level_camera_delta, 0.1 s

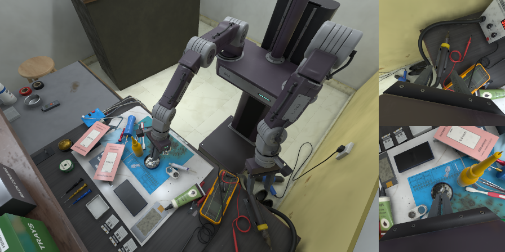R -143 776 362, -24 95 -21, -61 2 80, 6. L 267 706 202, 7 93 -37, -98 0 -20, 56. Camera 837, 1 83 56, 100 -2 0

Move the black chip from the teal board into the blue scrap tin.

R490502494499522505501 L500500500
